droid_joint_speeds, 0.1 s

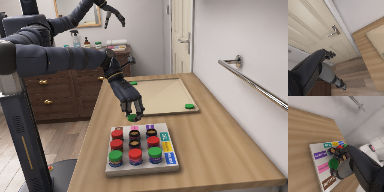R joints 84 103 -96 124 -133 79 -86, 361 -547 89, 0 0 -100, 42 -91 0, 33, tips 15 21 124, 24 70 126, 6 69 125, -10 43 56, -22 42 51. L joints 91 61 -56 117 76 -98 50, 495 269 320, 0 0 -100, -100 0 0, 96, tips 15 12 123, 21 -106 124, 4 -106 125, -13 -107 122, -28 -104 102. Torso joints 680. Base. Camera 183 -1261 467, 28 88 -38, 95 -32 -6

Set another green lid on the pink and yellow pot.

[0.07, 0.36, -0.12, -0.47, 0.07, -0.68, -0.75, 0.81, 0.000, -0.010, 0.005, 0.000, 0.000, 0.000, 0.000, 0.000, 0.000, 0.000, 0.000, 0.000, 0.000, 0.000, 0.000, -0.02, 0.02, 0.00, 0.02, -0.01, 0.02, 0.01, 0.00, 0.000, 0.000, 0.000, 0.000, 0.000, 0.000, 0.000, 0.000, 0.000, 0.000, 0.000, 0.000, 0.000, 0.000, 0.000, 0.009, 0.000, 0.000, 0.00]
